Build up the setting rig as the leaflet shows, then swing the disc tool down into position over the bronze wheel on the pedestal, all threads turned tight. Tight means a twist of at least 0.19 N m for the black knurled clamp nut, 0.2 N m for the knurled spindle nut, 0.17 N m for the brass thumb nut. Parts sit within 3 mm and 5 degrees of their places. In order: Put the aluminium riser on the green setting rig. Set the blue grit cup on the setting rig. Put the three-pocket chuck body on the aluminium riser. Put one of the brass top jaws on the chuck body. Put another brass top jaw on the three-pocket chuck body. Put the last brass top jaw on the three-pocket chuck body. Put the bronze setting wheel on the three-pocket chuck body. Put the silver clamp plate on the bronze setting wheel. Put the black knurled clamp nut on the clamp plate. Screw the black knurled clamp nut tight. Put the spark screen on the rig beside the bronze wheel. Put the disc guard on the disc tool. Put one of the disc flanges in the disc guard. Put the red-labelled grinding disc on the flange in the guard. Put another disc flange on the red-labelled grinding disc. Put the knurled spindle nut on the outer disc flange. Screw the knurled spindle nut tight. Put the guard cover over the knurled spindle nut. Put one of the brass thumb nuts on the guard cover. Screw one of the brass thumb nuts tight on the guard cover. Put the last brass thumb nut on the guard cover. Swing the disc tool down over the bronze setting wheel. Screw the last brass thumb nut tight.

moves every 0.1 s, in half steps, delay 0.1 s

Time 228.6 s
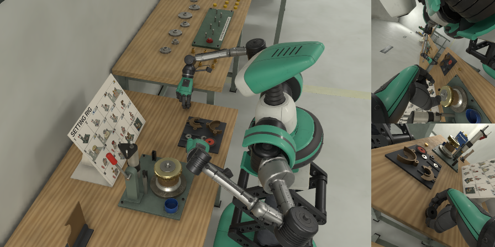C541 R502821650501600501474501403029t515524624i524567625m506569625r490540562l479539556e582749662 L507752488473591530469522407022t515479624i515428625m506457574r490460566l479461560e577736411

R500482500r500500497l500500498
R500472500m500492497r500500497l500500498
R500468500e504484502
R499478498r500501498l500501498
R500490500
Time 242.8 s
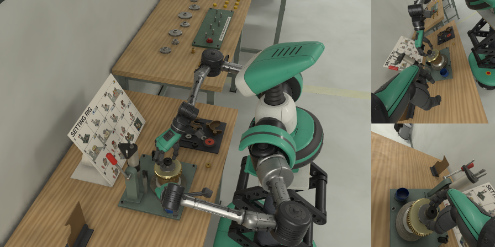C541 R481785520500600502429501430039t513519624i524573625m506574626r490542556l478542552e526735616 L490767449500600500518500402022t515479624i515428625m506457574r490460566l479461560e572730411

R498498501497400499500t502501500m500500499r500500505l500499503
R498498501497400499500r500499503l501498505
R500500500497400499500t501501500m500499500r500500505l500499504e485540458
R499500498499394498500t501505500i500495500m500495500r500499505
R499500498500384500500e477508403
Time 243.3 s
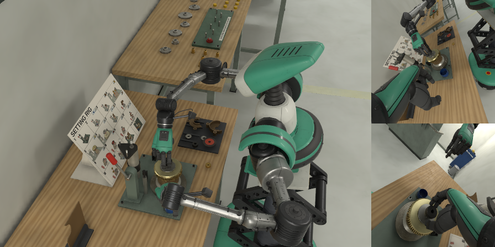C541 R481785520499600502499502400038t515520624i524573625m506573625r490540564l479539558e525744613 L490767449500600500518500402022t515479624i515428625m506457574r490460566l479461560e572730411

R501498497497402499500t500505500i500495500m500495500
R502498499497444499500t500504500i499500500m500500499l501500501
R501500502500510500500t500505499i499498499m500498499l501500500
R501500502503574501500t500512497i499495498m500496498r500500497l500500498e512490574 L501498502
R501500502503608501500t501518495i499491498m500491498l500500497
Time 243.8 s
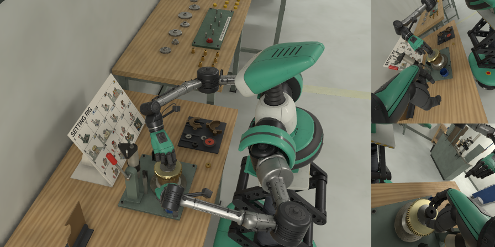C541 R480785519499600502532502405030t514524624i524570625m506570625r490540566l479539559e523745603 L490767449500600500518500402022t515479624i515428625m506457574r490460566l479461560e572730411

R503498501500612500500t503517495i499490498r500500497
R503498501498608501500m499491497r500500497l501501498
R502498499498602501500r500500497l501501498e515434535
R502498499498596501500t504517496r500500497l501501498e510442513
R503498501500598500500r500500497l500500498e499490494
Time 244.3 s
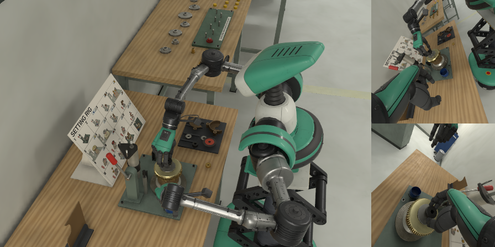C541 R480785520500600502451501413028t514525624i524569625m506568625r490540561l479540555e527736616 L490767449500600500518500402022t515479624i515428625m506457574r490460566l479461560e572730411

R502496499500608500500e488520475
R502496499498616501500r500501497l500500498
R501496497501622502500
R501496497501626502500
R500496496503628501500r499501499l500501499e485484384
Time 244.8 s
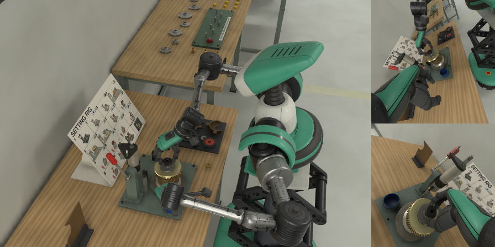C541 R481785520501600501400501490028t515525624i524569625m505568624r490541557l479541552e524735608 L490767449500600500518500402022t515479624i515428625m506457574r490460566l479461560e571730411

R499496498503610501500t502511498i499494499m500496499r500501499e493482394
R499496498503570501500t501502500i500499500m500499500r500500501l500500501
R499496498501512502500t501500500i500501500m500501500r500499501l500499501
R500498500500446500500t501499500i500502500m500502500
R500498500498398501500t501498500i500502500m500502500e509492592
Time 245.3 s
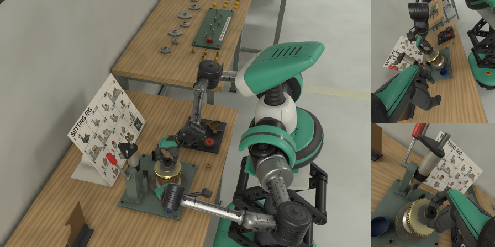C541 R480785519500600501407500537032t515523625i524570625m505570625r490540558l478541553e522732593 L490767449500600500518500402022t515479624i515428625m506457574r490460566l479461560e572730411

R501498502498378501500t500498500i500503500m500502500
R502498503498376501500t500498500m500502500
R501500502498380501500e521522585
R498500501498386501500i500501500r500500503l500500502e518512561
R498498501498394501500m501501500r500500504
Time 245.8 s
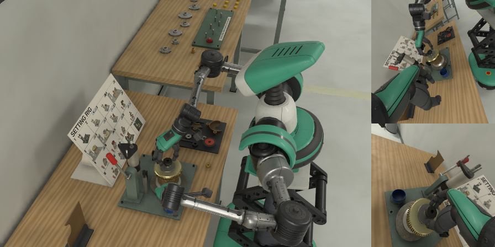C541 R481785519500600502415501447037t515520625i524573625m505572625r490540558l478540553e525734612 L490767449500600500518500402022t515479624i515428625m506457574r490460566l479461560e572730411

R498500501498400501500r500499504l501498503
R500500500497400499500r500500502l501498503
R498500501497398499500m500501500r500500502l501499503
R498500501497394499500t500503500i500497500m500498500r500501504l500500504
R499500498498386501500t500506500i500495500m500496500
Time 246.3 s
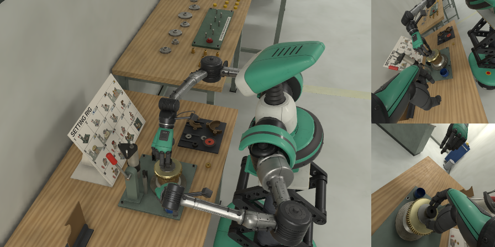C541 R480785520500600502488502401038t515520625i524573625m506574625r490540563l479539557e526743614 L490767449500600500518500402022t515479624i515428625m506457574r490460566l479461560e572730411

R501500497500386500500i500495500e478500400
R502500499500418500500t500505500i500499500m500495500
R500498500500468500500t500503499i499498500m500499500
R501498502500538500500t500511497i499495499m500497499r500500498l500501498
R501500502503590501500t500517495i499491498m500494498r500500497l501500497e515488588
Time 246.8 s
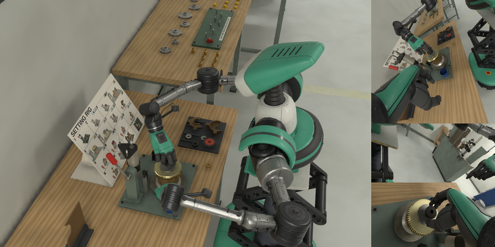C541 R480785519500600501542501409031t515524625i524570626m506570625r490541566l478539560e523746600 L490767449500600500518500402022t515479624i515428625m506457574r490460566l479461560e572730411

R502498503500612500500t501514496i499493498m500495498l501501497
R503498501498610501500t502515497i499492498m500494498r500500497l501501497
R502498499498606501500t503516496i499491498m500493497r500500497e518442552
R502496499500602500500t504518495m500492497l500500498
R502496499500600500500r500500497l500500498e505462504
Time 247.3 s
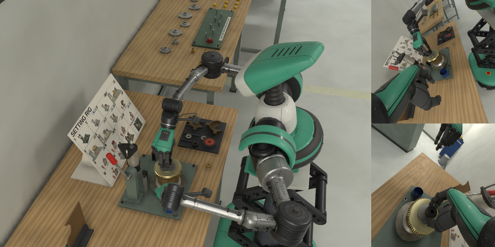C541 R480786520500600501459501409029t514525624i524569625m507570625r490541561l479540555e526738616 L490767449500600500518500402022t515479624i515428625m506457574r490460566l479461560e572730411

R500496500500604500500i498491498l500500498e494512485
R499494498498610501500r500501497l500501498
R499494498501618502500
R498494497501624502500r500501498l500501498
R498494497503628501500
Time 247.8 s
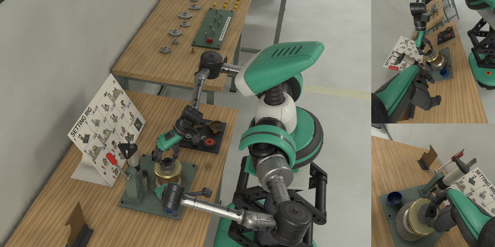C541 R481785520501600500400501490029t515525624i524569625m507569625r490541558l479541552e524734606 L490767449500600500518500402022t515479624i515428625m506457574r490460566l479461560e572730411

R496494498503626501500t502516496i499492498m499494498e488488385
R497494499503592501500t501507499i500497500m500498500
R497494499503544501500t501500500i500501500m500501500r500500501l500500501
R498494501502476499500t502499500i500502500m501501500e502492520
R499496503500418500500t502499500i500503500m500502500
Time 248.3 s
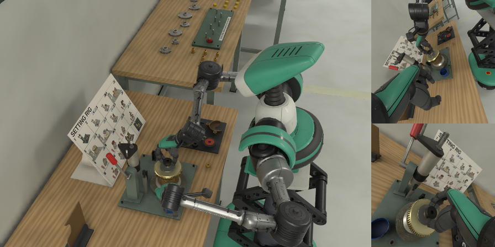C541 R480785519499600500413499550032t513523624i524570626m506570625r491541557l478541552e522733590 L490767449500600500518500402022t515479624i515428625m506457574r490460566l479461560e571730411

R500498504501384502500t501499500i500503500m500502500e512496606
R502500503501374502500t500499500i500503500m500503500
R501500502501376502500m500501500e521516594
R501500502500382500500e520514571
R501498502498388501500t500499500r500500502l501498502
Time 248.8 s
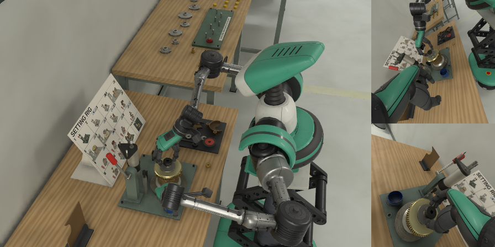C541 R481785520500600502415501447037t515521625i524574625m507573625r491541558l478541552e526734613 L490767449500600500518500402022t515479624i515428625m506457574r490460566l479461560e572730411

R501500502497394499500m500501500r500498503l500499504
R498502501497398499500r500499506
R497500502498396501500t500499500l500500503
R497500499498394501500t500501500i500499500r499500504l501499504
R499500498497388499500t500506500i500495500m500495500r499500503e481530430
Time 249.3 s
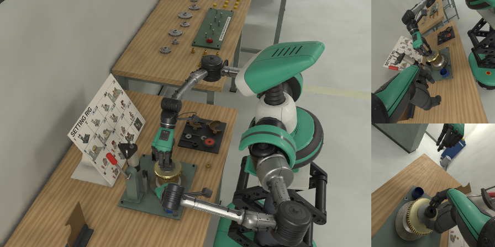C541 R480785520499600502489502401038t515520625i524574625m507574625r490540564l479540558e525745613 L490767449500600500518500402022t515479624i515428625m506457574r490460566l479461560e572730411

R501502497499382498500e477504403
R502500499499404498500t500505500i500494500r500500501e482482411
R502500499500444500500t500501500i500498500m500499500
Rt500510498i499497499m500497499r500500498l500500499e495484480
R501498502501494502500t500517495i499494498m500494498r500500497l500500497
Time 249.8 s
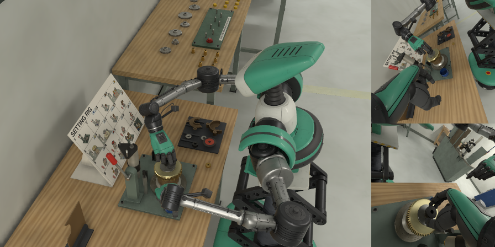C541 R480785519500600501552501414031t516523625i524570626m506570625r490540566l479539560e522744597 L490767449500600500518500402022t515479624i515428625m506457574r490460566l479461560e572730411

Rt501520494i499492497m500493497l501500497
R502498499500500500500i499491498m500492497r500500497
Rt501519495i499490498m499491497r500500497l501501498
R502498499500512500500l500500498
R502498499500554500500r500500497l500500498
R502498499500596500500l500500498e517482591
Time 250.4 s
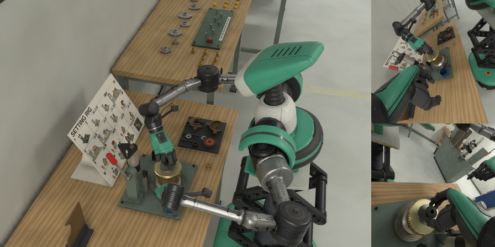C541 R480786520500600501547501412028t515525624i524569625m506569625r490540561l479540555e522743601 L490767449500600500518500402022t515479624i515428625m506457574r490460566l479461560e572730411

R503498501500610500500r500501497l500501498
R503498501500606500500e524430567
R502498499500600500500r500501498l500501498
R502498499498594501500
R502498499498592501500
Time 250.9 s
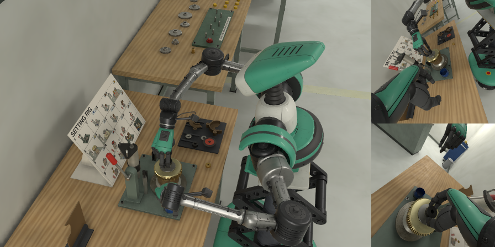C541 R481785520500600502460501408028t514525624i524569625m505569625r490541558l478541552e528727616 L490767449500600500518500402022t515479624i515428625m506457574r490460566l479461560e572729411

R500498500500594500500t503519495r500501499l500501499e501470486
R499496498502598499500e489504472
R499496498500606500500
R499496498500616500500t504519495r499501499
R497496499503624501500e480500403
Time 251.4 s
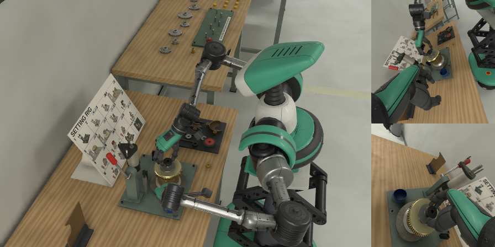C541 R481785520500600500408500460028t514526624i524569625m505570625r490542557l478542551e527724611 L490767449500600500518500402022t515479624i515428625m506457574r490460566l479461560e571730411

R496494498503628501500e476540394
R497494499503612501500t502512497i499494499m500495499
R498494501502570499500t500502500i500499500m500499500
R498494501502512499500t501500500i500501500m500501500
R498496501502446499500t501499500i500502500m500502500e499520551
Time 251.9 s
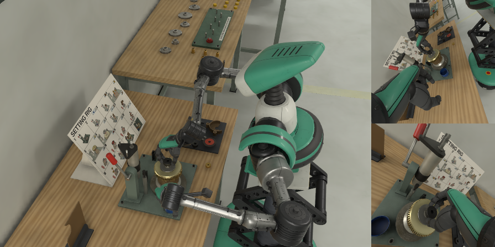C541 R480785519499600500413499549030t513524625i524569626m505569625r490542556l478542551e523729590 L490767449500600500518500402022t515479624i515428625m506457574r490460566l479461560e572730411

R499498503503400501500t501499500i500503500m500502500
R500500504501378502500t500499500i500504500m500503500
R500500504500376500500t500498500m500503500
R500500504500380500500t500498499m500501500
R499500503498386501500t500498499r500500501e518528564
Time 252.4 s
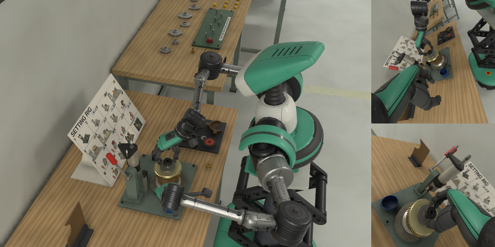C541 R480785519500600501403500475037t514521625i524573626m505573625r490542556l478542551e524733608 L490767449500600500518500402022t515479624i515428625m506457574r490460566l479461560e572730411

R501500502498392501500r500500502l500500503
R498500501498396501500m501500500r501498506l501498505
R498500501499398498500t501500500r500499504l501497505
R498500501499396498500r500497504l501498504
R500500500499392498500t501503500i499496500m500497500r500500505l500499504
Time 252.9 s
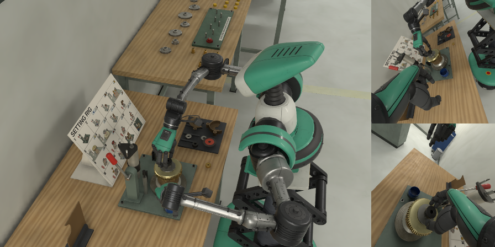C541 R480785520499600502463502407039t514519624i524574626m506573625r490541561l478540555e526742616 L490767449500600500518500402022t515479624i515428625m506457574r490460566l479461560e572730411

R499502498499386498500t500505500i499494500m500495500
R501502497497388499500m500495500r500501503e480498401
R502500499497422499500t500504501i500499500m500501500
R501498502500474500500t500501500i500498499m500499499
R501500502503544501500t501508499i500495499m500496499r500500499l501500499
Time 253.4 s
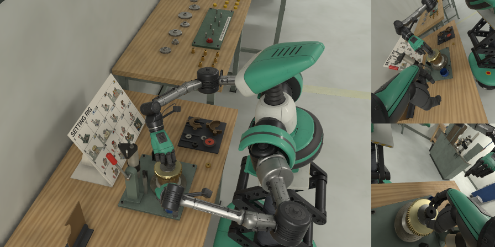C541 R480785519500600501549501413032t515523624i524570626m506570626r490540566l478539559e522746598 L490767449500600500518500402022t515479624i515428625m506457574r490460566l479461560e572730411

R501500502503594501500t501514496i499491498m500492498r500500497l501500497e516492592
R502498503498614501500t502518495i499490498m500491498
R501498502498612501500r500500497
R500496500498606501500t503517496i498488498m499490497r500500497l501501497
R502496499498600501500
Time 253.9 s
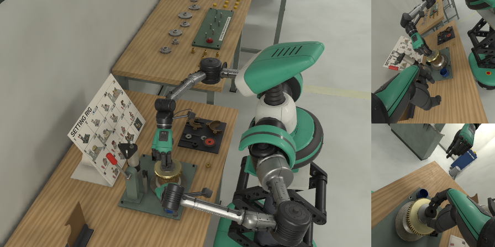C541 R480786520500600502483502401029t514525624i524569625m507569625r490540563l479539557e526743614 L490767449500600500518500402022t515479624i515428625m506457574r490460566l479461560e572730411

R501496502498598501500t503518495i498489497r500500497e504462507
R500496500499604498500m500491497r500501497l500500498
R500494500499608498500
R499494498500616500500
R499494498501622502500r500501498l500501498
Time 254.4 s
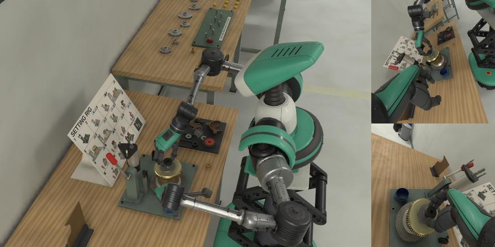C541 R480785520501600501413501451028t514525624i524569626m506568625r490541558l479540553e526733614 L490767449500600500518500402022t515479624i515428625m506457574r490460566l479461560e571730411

R499494498500626500500
R499494498500624500500t503516496i499492498m500494498l500501499e488492385
R499494498502592499500t501507498i500497499m500497499r500500501l500500501
R501492497502544499500t501500500i500501500m500501500
R499494498502476499500t501499500i500502500m500501500l500499501
